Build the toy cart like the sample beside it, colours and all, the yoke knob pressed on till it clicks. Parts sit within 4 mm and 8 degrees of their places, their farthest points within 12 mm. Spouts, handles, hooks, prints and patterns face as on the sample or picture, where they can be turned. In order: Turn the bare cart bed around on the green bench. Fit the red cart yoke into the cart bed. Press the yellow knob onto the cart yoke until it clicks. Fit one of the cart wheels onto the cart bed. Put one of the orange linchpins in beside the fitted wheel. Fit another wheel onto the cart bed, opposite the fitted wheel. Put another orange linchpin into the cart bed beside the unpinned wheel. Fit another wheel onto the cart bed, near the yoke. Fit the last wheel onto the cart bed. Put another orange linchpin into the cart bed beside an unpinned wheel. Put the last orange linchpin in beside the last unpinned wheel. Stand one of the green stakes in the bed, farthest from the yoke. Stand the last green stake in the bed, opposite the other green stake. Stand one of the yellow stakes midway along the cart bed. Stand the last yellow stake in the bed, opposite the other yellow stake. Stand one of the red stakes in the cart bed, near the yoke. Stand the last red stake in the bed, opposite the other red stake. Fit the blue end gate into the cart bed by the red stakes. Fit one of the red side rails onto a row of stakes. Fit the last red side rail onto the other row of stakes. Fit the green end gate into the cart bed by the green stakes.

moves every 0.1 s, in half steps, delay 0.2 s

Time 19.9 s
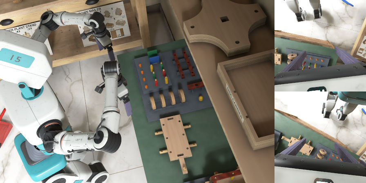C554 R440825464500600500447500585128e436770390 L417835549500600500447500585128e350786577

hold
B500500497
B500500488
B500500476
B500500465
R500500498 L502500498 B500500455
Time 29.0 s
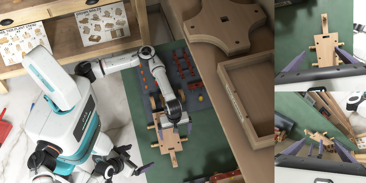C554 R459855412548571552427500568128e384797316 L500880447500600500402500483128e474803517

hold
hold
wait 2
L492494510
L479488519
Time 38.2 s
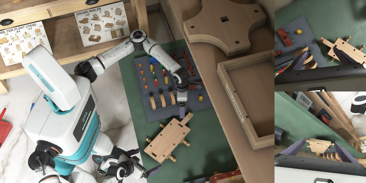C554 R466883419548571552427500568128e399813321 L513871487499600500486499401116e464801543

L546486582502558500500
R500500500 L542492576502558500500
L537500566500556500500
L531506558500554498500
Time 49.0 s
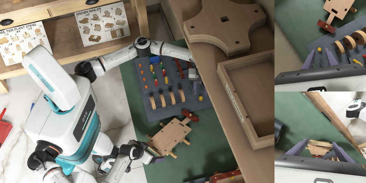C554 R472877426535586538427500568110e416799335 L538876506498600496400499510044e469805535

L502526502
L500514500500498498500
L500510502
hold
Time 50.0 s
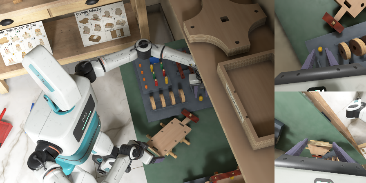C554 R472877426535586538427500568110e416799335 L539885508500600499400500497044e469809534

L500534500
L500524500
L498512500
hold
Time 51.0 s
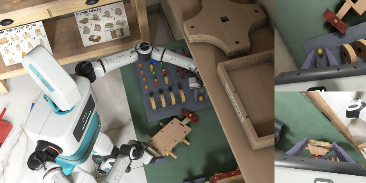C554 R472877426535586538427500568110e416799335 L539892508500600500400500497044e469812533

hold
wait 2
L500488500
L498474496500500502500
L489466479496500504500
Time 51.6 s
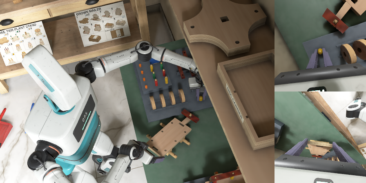C554 R472877426535586538427500568110e416799335 L539892508500600500400500497021e469812533

L476466461492500508500
L463466442489500511500
Re498498498 L456466426485500513500e502484494
L454470422483500515500
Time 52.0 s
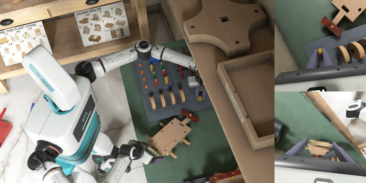C554 R472877426535586538427500568110e416799335 L536885503497600497400497497021e469810533

L455476428485500515500
L465490444489500511500
L474506463494500508500
L485514479
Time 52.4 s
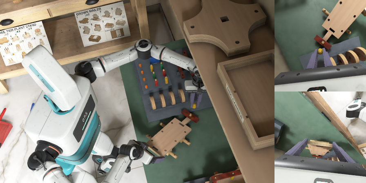C554 R472877426535586538427500568110e416798335 L527879487487598486401486498021e470807532

L494516492
L498514498
L500508500
L500502500
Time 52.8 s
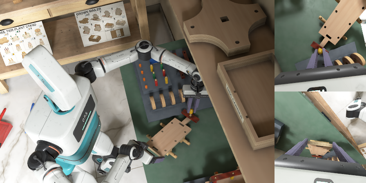C554 R472877426535586538427500568110e416798335 L523881481483597483401483498021e470809531

L500500500
hold
hold
L500500500
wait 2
L500502500
L500506498498500500500
L500510498
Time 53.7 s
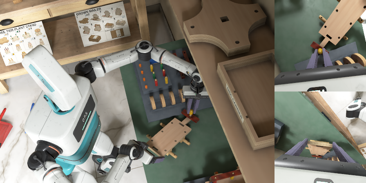C554 R472877426535586538427500568110e416798335 L523882481484597483401483498021e470809531

L500510500
L500510498
L498510498
L498510498
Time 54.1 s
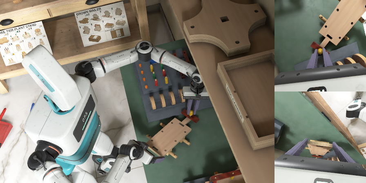C554 R472877426535586538427500568110e416798335 L523884481484597483401483498021e470810531

L498510498
L498510498
L498510498
L498514498
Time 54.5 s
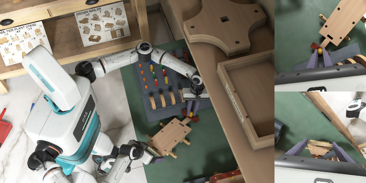C554 R472877426535586538427500568110e416798335 L522886480484597483401483498021e470811531

L496518498500500500500
L496518498
hold
hold
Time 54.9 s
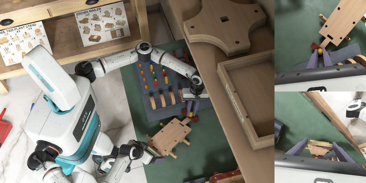C554 R472877426535586538427500568110e416798335 L522886480484597482401484498021e470811531

hold
L498506500500500500512
L500500502
L500498502
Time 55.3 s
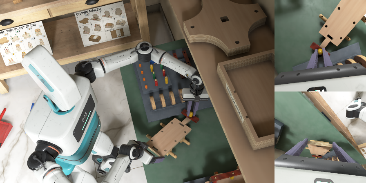C554 R472877426535586538427500568110e416798335 L522887480484597482401484498020e470812531

L500494502
L504482502
L506470504500498500540
L504470506502492500540
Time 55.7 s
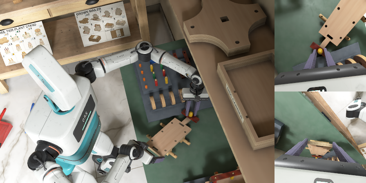C554 R472877426535586538427500568110e416798335 L522886480484597482401484498032e470811532

L501474512502486500539
L497478518502482502500
L495480524504478502500
L495486522504472500500
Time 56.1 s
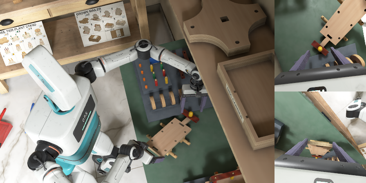C554 R472877426535586538427500568110e416798335 L523879483486597482402484490092e469809533

L495490518506466500500
L495490518508458502500
L495490522508450502500
L493488528508446500500e482486531
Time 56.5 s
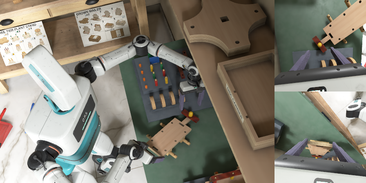C554 R472877426535586538427500568110e416798335 L522876487489598483407484467092e467807539

L490486532508446500500e478480533
L490486534508446500500
L488488533508444502500
L488488533508444502500
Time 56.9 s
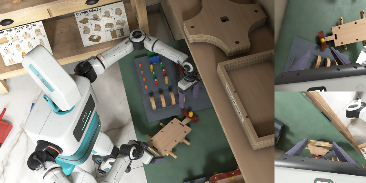C554 R472877426535586538427500568110e416798335 L520874494495599486429486431092e463804545

L488488535508446502500
L488488531510446502500
L491490530510446502500
L493494526508450500500
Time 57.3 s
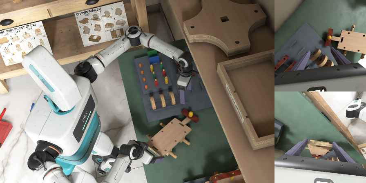C554 R472877426535586538427500568110e416798335 L518871501499600491464491407092e458802551

L493496522506454500500
L493496518506464500500
L493498518504472502500
L493502520504476502500
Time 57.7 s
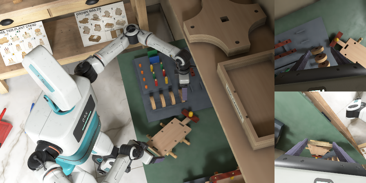C554 R472877426535586538427500568110e416798335 L516869506501600496501496400092e456801554

L493506518504478500500
L496512510502486500500
L498516504502494500500
L500512502
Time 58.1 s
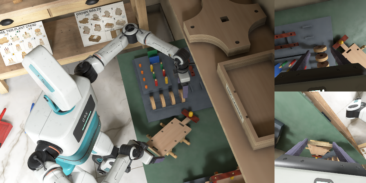C554 R472877426535586538427500568110e416798335 L514870510500600499519499402092e454802556

L500506500500500500500
L500504500
hold
hold
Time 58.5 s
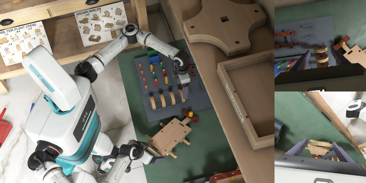C554 R472877426535586538427500568110e416798335 L514872510500600500520500402092e454802556

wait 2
L502512500
L502526500
L502536500
L502542498
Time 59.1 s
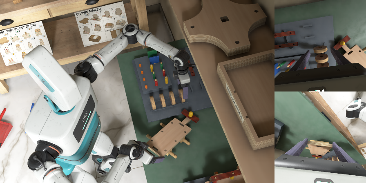C554 R472877426535586538427500568110e416798335 L515874510500600500520500402092e454803556

L500544498e506506494
L500538500
L500528500
L500518500
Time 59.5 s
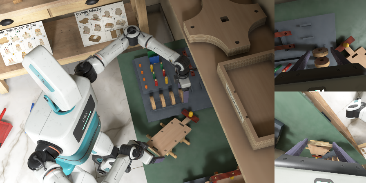C554 R472877426535586538427500568110e416798335 L515883510500600500520500402092e455805555

hold
L498502500
L498500500500500500471
hold
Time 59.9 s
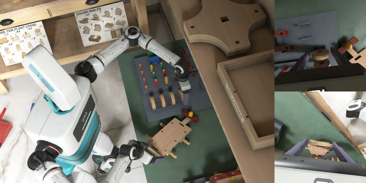C554 R472877426535586538427500568110e416798335 L515887510500600500520500402092e456806555

hold
hold
hold
hold
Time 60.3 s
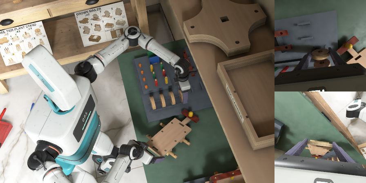C554 R472877426535586538427500568110e416798335 L515887510500600500520500402074e455806555

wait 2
L500482500
L500464498500502500500
R500498500 L501454486496508502500
L502454468490516504500
L505468440488520505500
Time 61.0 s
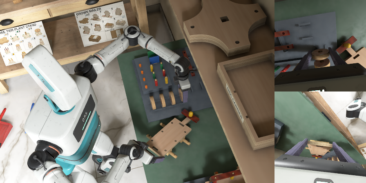C554 R472877426535586538427500568110e416798335 L515883510500600500519500402074e455805555

L508484412486522505500
L509492396484524503500
L507494390484524503500
L507494388484526505500e537502436
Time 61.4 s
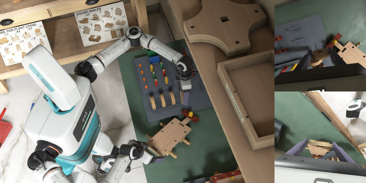C554 R472877426535586538427500568110e416798335 L516876497496600491505491401074e460804550

L507494388482528505500e535504432
L509494390482526503500e531506429
L511496390482524503500
L513498391484524503500
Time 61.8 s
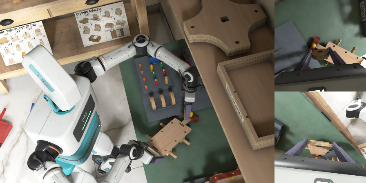C554 R472877426535586538427500568110e416798335 L518875473489597480486478403074e468804535

L511500392484524503500
L499502392484524503500
L483504395482524503500
L459506402482526505500
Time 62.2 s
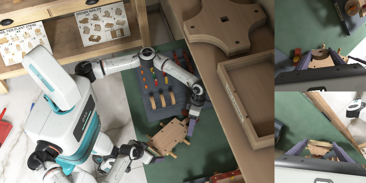C554 R472877426535586538427500568110e416798335 L520874448481594470468465412074e474808515

L440504411482526505500
L434506421484524503500
L437510433486522503500
L454528456486520503500
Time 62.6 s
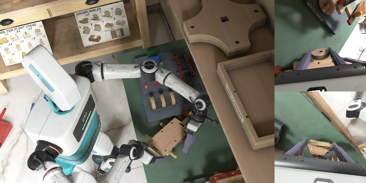C554 R472877426535586538427500568110e416798335 L512876426471588463453453425074e475812500

L473544477488516503500
L490542490494508504500
L498530496
L500518500
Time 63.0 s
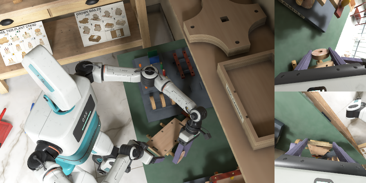C554 R472877426535586538427500568110e416798335 L501882415463583459444445438074e474818496

L500510502500500498500
hold
L502502502
hold
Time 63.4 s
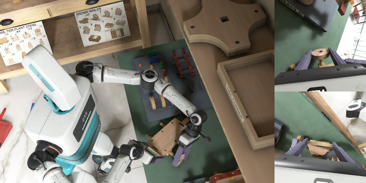C554 R472877426535586538427500568110e416798335 L501886415462583459444444439074e474821494

hold
hold
L498500502
L496500506
L496500508
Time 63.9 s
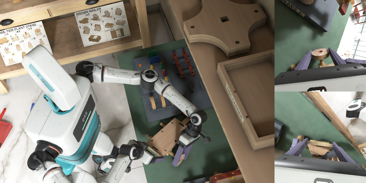C554 R472877426535586538427500568110e416798335 L501887415462583459444444439074e474821494

L494500510500500502500
L492500508
L492500508
L494500508
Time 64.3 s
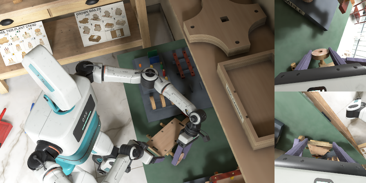C554 R472877426535586538427500568110e416798335 L500887416462583459444444439074e474821497

L494500508
L492500508
L492500508
L492500508
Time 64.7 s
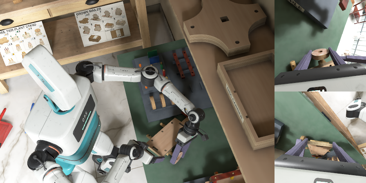C554 R472877426535586538427500568110e416798335 L499887418461583459444444439074e474821500

L492500508
L492500508
L492500508
L492498506
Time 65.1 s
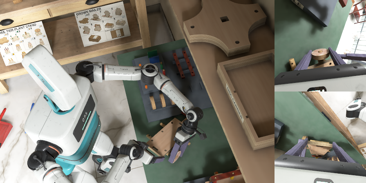C554 R472877426535586538427500568110e416798335 L497887420461583459444444439074e474821504

L494498506
L494500508
L492500508
L492500508
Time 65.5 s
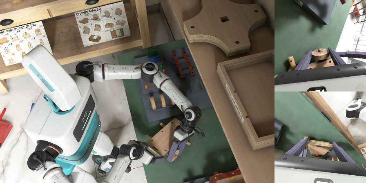C554 R472877426535586538427500568110e416798335 L495887421462583459444444439074e474821506

L492498508
hold
L498500502
hold
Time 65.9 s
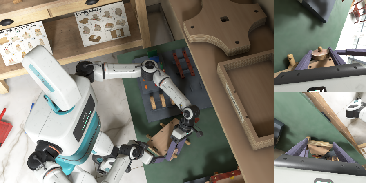C554 R472877426535586538427500568110e416798335 L493887423461583459444444439074e474821509

hold
hold
L500500500500500500511
hold
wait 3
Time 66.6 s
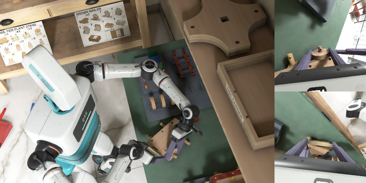C554 R472877426535586538427500568110e416798335 L493887423461583459444444439074e474821510

hold
L504492504
L510478510
L517464517
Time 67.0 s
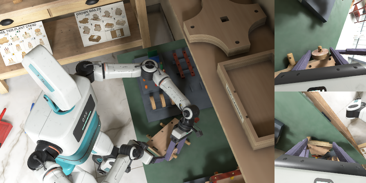C554 R472877426535586538427500568110e416798335 L493887423461583459444444439085e474821510

L521454521
L519452521502500498500
L515456519
L507460514502500498500e502472508
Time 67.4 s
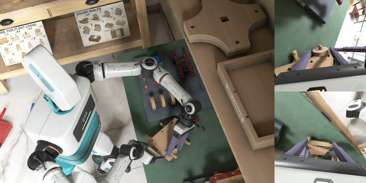C554 R472877426535586538427500568110e416798335 L497880426461583459444444439085e474818511

L499466516504500498500
L485474523504500498460
L470486537502500498460
L457494556502502496460
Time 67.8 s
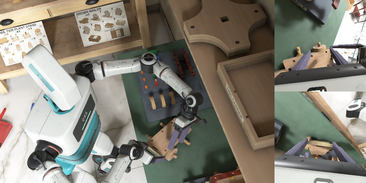C554 R472877426535586538427500568110e416798335 L498871430463584461443446438085e474812514

L446496573506502492500
L442498581510500490500
L440498585512500491460
L438500587514502491474
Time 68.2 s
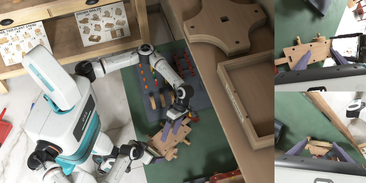C554 R472877426535586538427500568110e416798335 L489869442467587464441451436079e471810530

L438500585512502493500
L438500585510500492500
L440500587510500492500
L442500587510502492500
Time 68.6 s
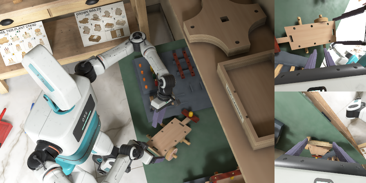C554 R472877426535586538427500568110e416798335 L476868461474592472437462433032e461807548

L444500589512502493500
L445500591512500491500
L451502594515500489500
L459502598514502491500
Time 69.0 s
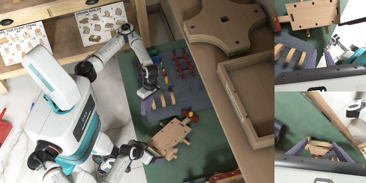C554 R472877426535586538427500568110e416798335 L462868480481596479435472430032e446807564

L467504601512502491500
L487506601510500490500e400512537
L511508599510500492500e419516524
Re498502496 L536510592510500494500e445512513
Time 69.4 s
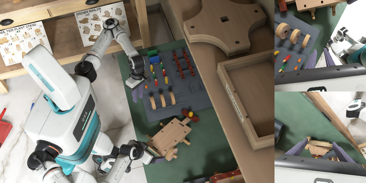C554 R472877426535586538427500568110e416798335 L453869502490599488432484428032e424807576

L554512585510500492500
L555522569510500492500
L542536550510500492500
L527538529508502494500
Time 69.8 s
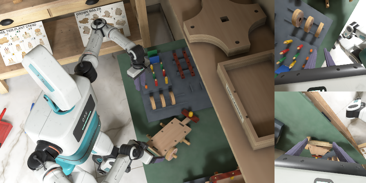C554 R472877426535586538427500568110e416798335 L459871522496600494432493427032e410810580

L509532512504500496500
L504520502
L500512500
L500506500
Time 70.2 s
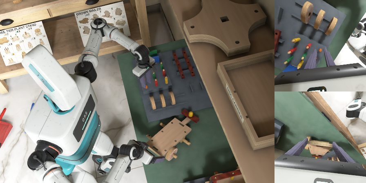C554 R472877426535586538427500568110e416799335 L465879530499600500432499427032e410809580

L500504498
hold
L500500500
hold
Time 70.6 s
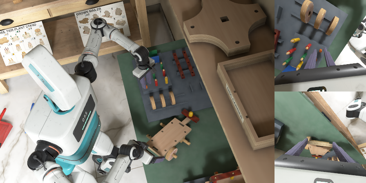C554 R472877426535586538427500568110e416799335 L466881530500600500432500427032e410809580

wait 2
L500514500
L500528500
L498528500
L498522500
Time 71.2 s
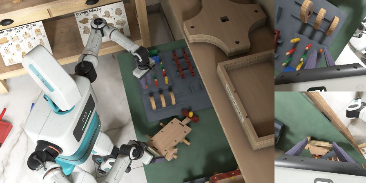C554 R472877426535586538427500568110e416799335 L466882530500600500432500427032e410809580

L500512500
hold
hold
L500500500502500500468
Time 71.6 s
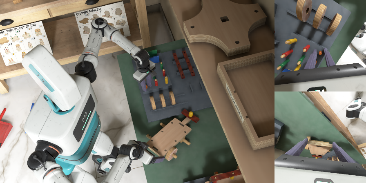C554 R472877426535586538427500568110e416799335 L465887530500600500432500427032e410809580

hold
hold
hold
hold
